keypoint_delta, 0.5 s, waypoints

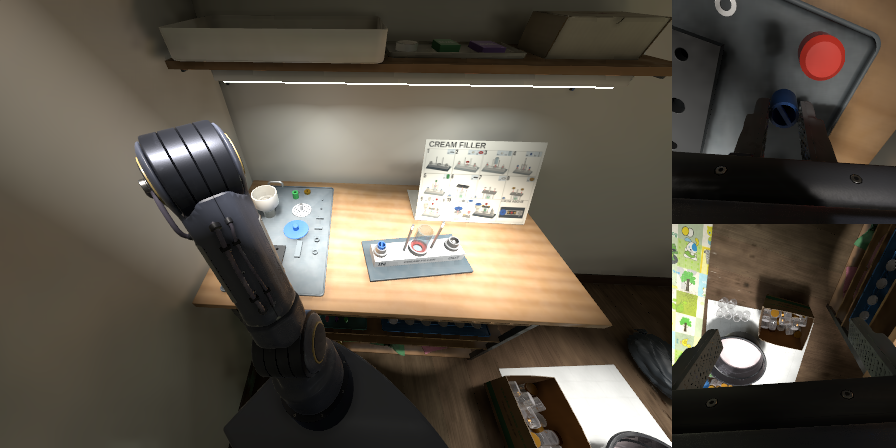R 494 405 -55, 0 100 0, -32 0 95, 110. L -295 612 391, 0 100 0, -98 0 -21, 24. Base. Head 43 47. Camera 647, 0 73 68, 100 0 0

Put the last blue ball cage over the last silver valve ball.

R500500500500501501500499501 L513480502505500502496500500 B500500500
